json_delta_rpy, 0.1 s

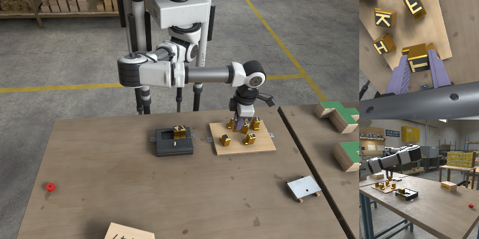R 616 72 976, 0 0 -100, 93 -38 0, 28. Base. Camera 1070 -355 1623, -62 26 -74, 36 93 3

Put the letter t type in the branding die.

{"arm": {"position": {"x": -5.2, "y": -10.0, "z": 0.4}, "rotation": {"roll": 0.0, "pitch": -0.1, "yaw": -7.9}, "grip": 0.00}}
